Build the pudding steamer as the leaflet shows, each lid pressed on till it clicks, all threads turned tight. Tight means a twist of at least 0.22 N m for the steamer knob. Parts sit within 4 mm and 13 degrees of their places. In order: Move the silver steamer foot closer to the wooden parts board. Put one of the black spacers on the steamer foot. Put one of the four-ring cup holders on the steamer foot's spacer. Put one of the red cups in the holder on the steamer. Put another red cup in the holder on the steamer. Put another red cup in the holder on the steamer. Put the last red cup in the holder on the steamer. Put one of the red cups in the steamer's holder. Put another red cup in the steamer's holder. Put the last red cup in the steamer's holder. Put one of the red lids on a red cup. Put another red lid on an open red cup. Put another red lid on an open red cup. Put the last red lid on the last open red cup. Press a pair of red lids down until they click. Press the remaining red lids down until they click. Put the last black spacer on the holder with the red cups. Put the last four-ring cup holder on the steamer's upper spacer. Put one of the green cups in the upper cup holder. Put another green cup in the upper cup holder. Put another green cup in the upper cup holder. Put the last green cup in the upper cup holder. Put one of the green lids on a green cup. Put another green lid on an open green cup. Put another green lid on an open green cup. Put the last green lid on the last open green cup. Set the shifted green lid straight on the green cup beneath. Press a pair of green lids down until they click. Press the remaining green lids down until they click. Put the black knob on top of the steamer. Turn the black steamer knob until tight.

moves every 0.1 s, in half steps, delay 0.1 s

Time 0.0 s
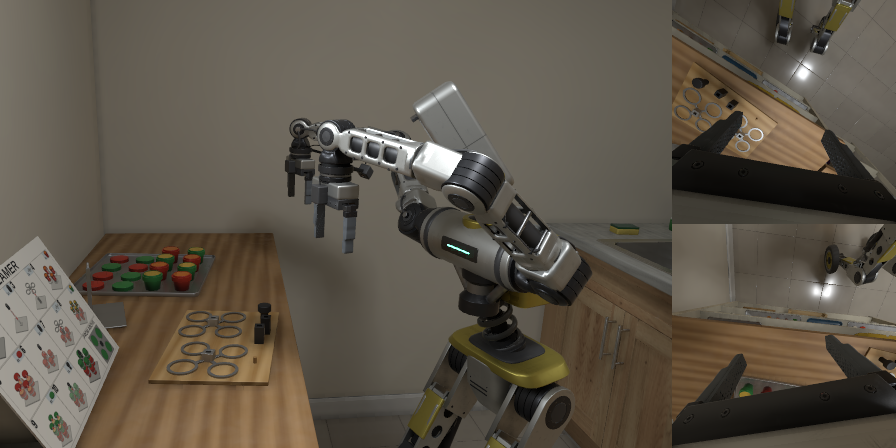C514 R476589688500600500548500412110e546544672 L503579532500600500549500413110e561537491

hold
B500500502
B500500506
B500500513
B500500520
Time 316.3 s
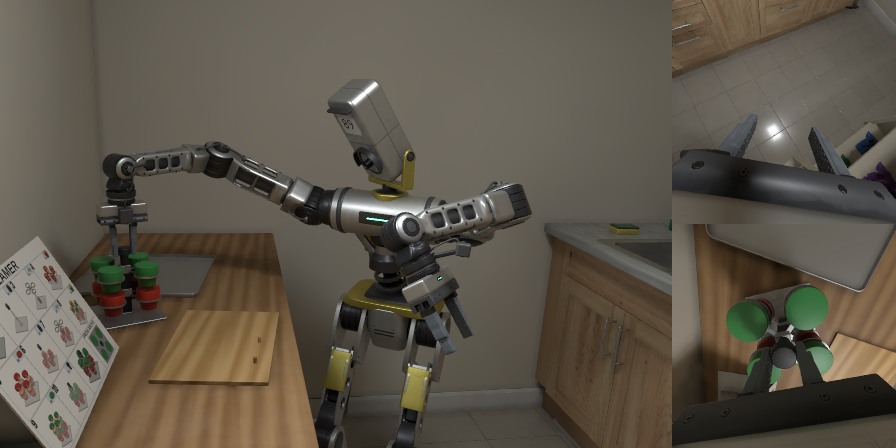C514 R373609595500600500583500556032e420555650 L561607482549581468445500417072e592557542

R500508500500590500500
R499510501501614499500
R500508503501612499500
R500508503501574499500
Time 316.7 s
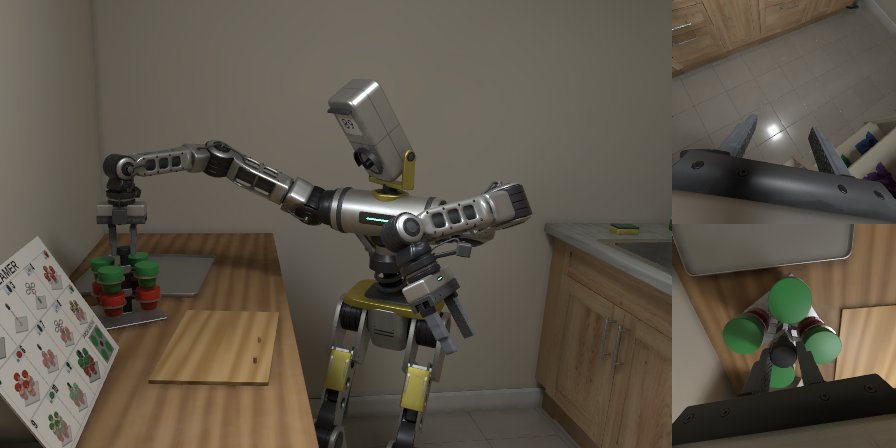C514 R373609595499600499600501508033e421554650 L561607482549581468445500417072e592557542

hold
R501506501501508499500
hold
R501506501501502499514
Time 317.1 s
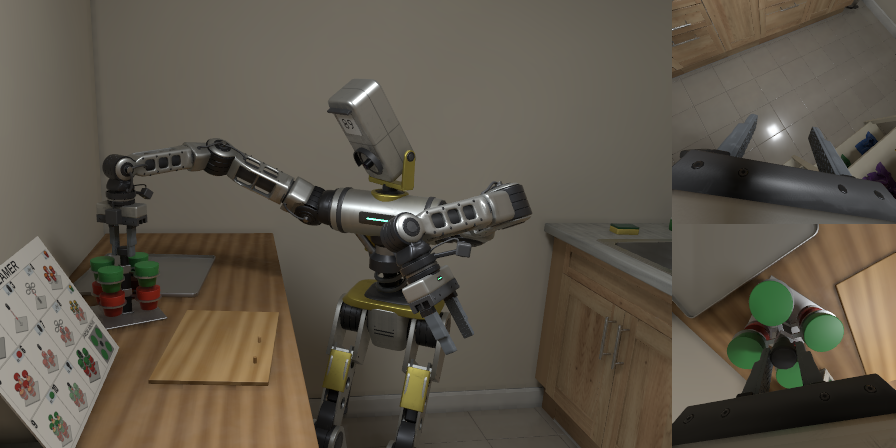C514 R373609595499600500597500477032e421553649 L561607482549581468445500417072e592557542

hold
hold
R500500500500502500500
hold
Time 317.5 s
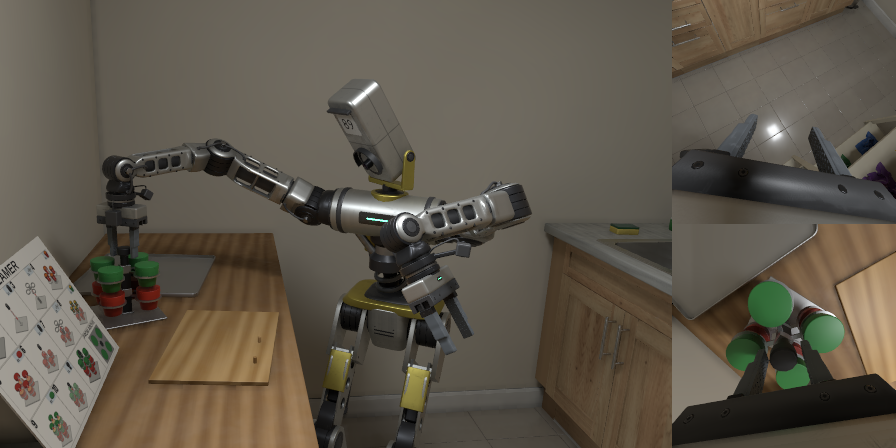C514 R373610595500600500597500476046e421553649 L561607482549581468445500417072e592557542

hold
R500474500
R503446500500496500500e506488497
R516418501503478503500
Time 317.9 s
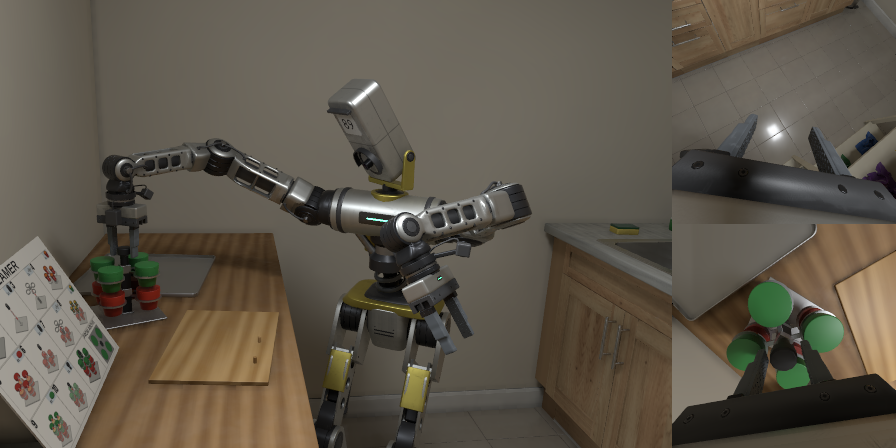C514 R373608595500600500597500475046e422553649 L560607482549581468445500417072e592557542

R528408502507456507500
R545426504513432510500
R557456504514414511500
R561482505516406512500e507488545
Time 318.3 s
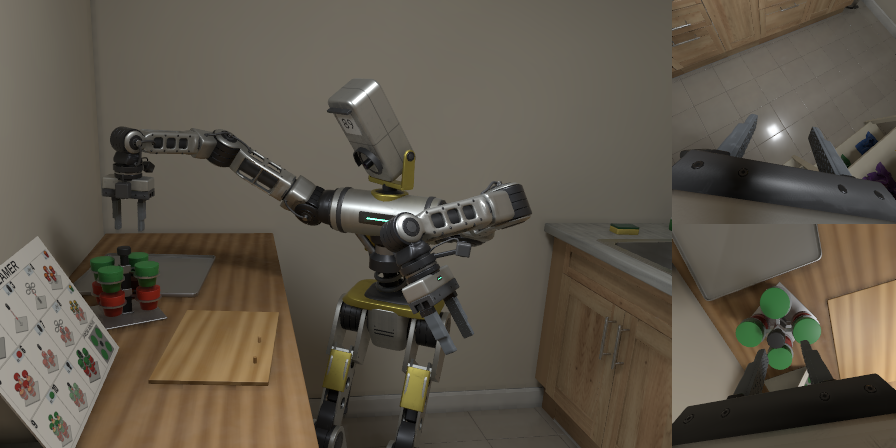C514 R379591596495600505600505505046e425546650 L561607482549581468445500417072e592557542

R561494505516404512500
R561500502516404512500
R562500501516406512500
R562500501516406512500
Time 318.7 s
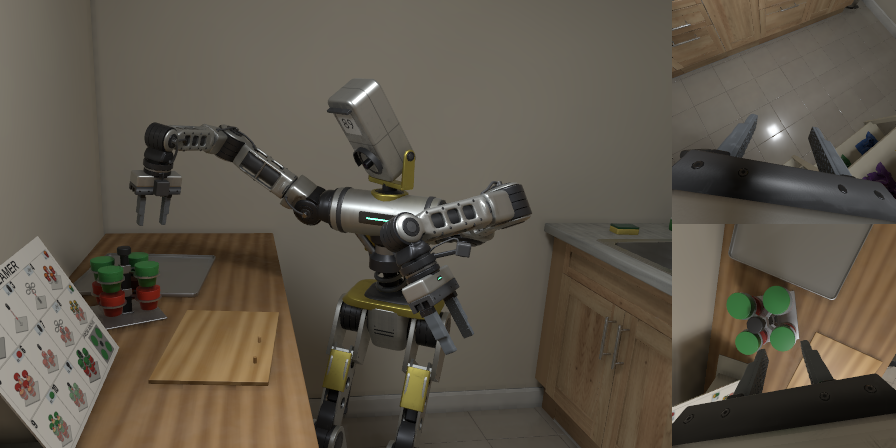C514 R392589596480598508572509569046e427544659 L561607482549581468445500417072e592557542

R561500500517408511500e497512533
R552502500516418509500
R542502499512436508500
R525500499506464503500
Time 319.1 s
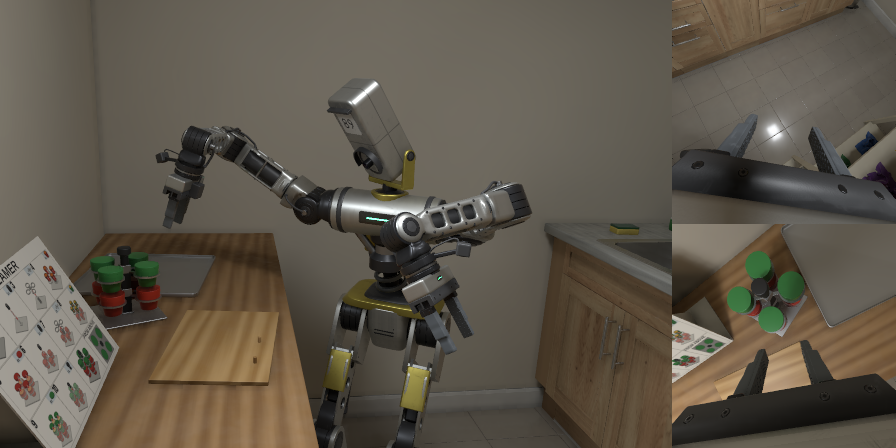C514 R405589596468595502514502599046e426546666 L561607482549581468445500417072e592557542

hold
R500500500500498500500
hold
hold
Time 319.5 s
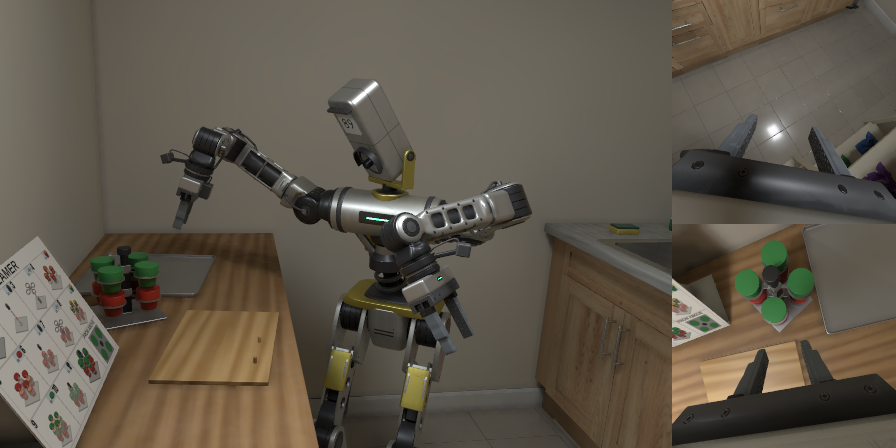C514 R408589596466594499497500600046e426547668 L561607482549581468445500417072e592557542

hold
hold
hold
hold
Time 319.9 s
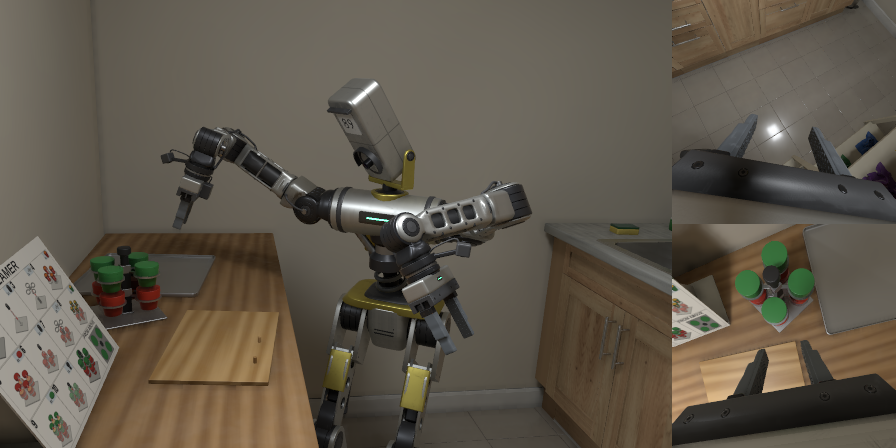C514 R408589596465594499497500600046e426547668 L561607482549581468445500417072e592557542

hold
hold
hold
hold
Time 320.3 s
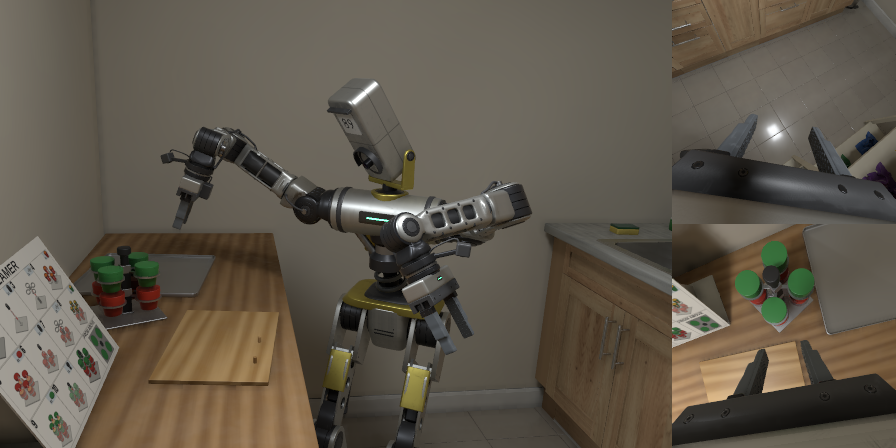C514 R408589596466594499497500600046e426547668 L561607482549581468445500417072e592557542

done
